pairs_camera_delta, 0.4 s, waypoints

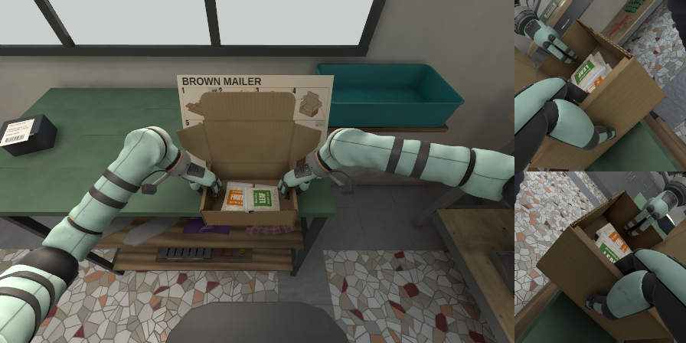R 95 65 599, 0 62 79, -100 0 0, 3, tips 13 33 104, 18 49 104, 3 49 105. L -132 64 599, 0 62 79, -100 1 0, 3, tips 12 -32 104, 17 -47 104, 0 -47 105. Base. Head 0 47. Camera 1408, 0 -62 -79

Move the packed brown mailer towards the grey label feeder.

R: position x=-5 y=+11 z=-21 rotation rx=-0.1 ry=-0.1 rz=-0.1 grip=-3 thumb thumb_x=+6 thumb_y=+36 thumb_z=-24 index index_x=-2 index_y=-24 index_z=-14 middle middle_x=+1 middle_y=-13 middle_z=-8 | L: position x=-4 y=+10 z=-20 rotation rx=+0.0 ry=+0.3 rz=+0.4 grip=-3 thumb thumb_x=+7 thumb_y=-37 thumb_z=-24 index index_x=-2 index_y=+24 index_z=-15 middle middle_x=+4 middle_y=+14 middle_z=-8 | head pan=-0.1 tilt=-0.1
